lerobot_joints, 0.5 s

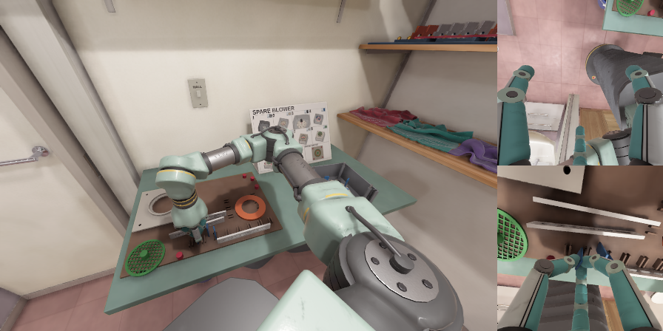R joints 88 36 -89 121 -127 110 3, 412 -132 55, 0 0 -100, -69 -72 0, 0, tips 0 -8 146, 5 6 144, -6 6 144. L joints 131 54 -83 116 -109 148 -66, 319 267 346, 0 0 -100, 22 -98 0, 142, tips 0 82 147, 71 -41 147, -71 -41 147. Torso joints 327. Base. Head -42 36. Camera 91 -58 528, 60 -54 -59, -67 -74 0
{"right_j1.pos": 88.0, "right_j2.pos": 36.0, "right_j3.pos": -89.1, "right_j4.pos": 120.9, "right_j5.pos": -127.5, "right_j6.pos": 110.2, "right_j7.pos": 2.9, "right_grip.pos": 0, "right_thumb_x.pos": 0.0, "right_thumb_y.pos": -8.4, "right_thumb_z.pos": 145.6, "right_index_x.pos": 5.2, "right_index_y.pos": 5.6, "right_index_z.pos": 143.9, "right_middle_x.pos": -5.8, "right_middle_y.pos": 5.7, "right_middle_z.pos": 143.6, "left_j1.pos": 130.6, "left_j2.pos": 54.3, "left_j3.pos": -82.8, "left_j4.pos": 116.4, "left_j5.pos": -108.6, "left_j6.pos": 148.3, "left_j7.pos": -65.5, "left_grip.pos": 100, "left_thumb_x.pos": 0.0, "left_thumb_y.pos": 82.0, "left_thumb_z.pos": 146.6, "left_index_x.pos": 71.1, "left_index_y.pos": -41.0, "left_index_z.pos": 146.5, "left_middle_x.pos": -71.1, "left_middle_y.pos": -41.0, "left_middle_z.pos": 146.5, "t1.pos": 327.1, "forward.pos": 0.0, "left.pos": 0.0, "turn_left.pos": 0.0, "pan.pos": -41.9, "tilt.pos": 36.0}

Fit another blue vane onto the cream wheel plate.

{"right_j1.pos": 90.4, "right_j2.pos": 36.3, "right_j3.pos": -88.0, "right_j4.pos": 121.1, "right_j5.pos": -125.3, "right_j6.pos": 111.9, "right_j7.pos": 2.2, "right_grip.pos": 12, "right_thumb_x.pos": 0.0, "right_thumb_y.pos": 13.2, "right_thumb_z.pos": 131.6, "right_index_x.pos": -16.8, "right_index_y.pos": -9.4, "right_index_z.pos": 125.9, "right_middle_x.pos": 15.1, "right_middle_y.pos": -8.2, "right_middle_z.pos": 125.6, "left_j1.pos": 130.6, "left_j2.pos": 54.3, "left_j3.pos": -82.8, "left_j4.pos": 116.4, "left_j5.pos": -108.6, "left_j6.pos": 148.3, "left_j7.pos": -65.5, "left_grip.pos": 100, "left_thumb_x.pos": 0.0, "left_thumb_y.pos": 82.0, "left_thumb_z.pos": 146.6, "left_index_x.pos": 71.1, "left_index_y.pos": -41.1, "left_index_z.pos": 146.5, "left_middle_x.pos": -71.1, "left_middle_y.pos": -41.0, "left_middle_z.pos": 146.5, "t1.pos": 327.1, "forward.pos": 0.0, "left.pos": 0.2, "turn_left.pos": 0.0, "pan.pos": -41.9, "tilt.pos": 36.0}
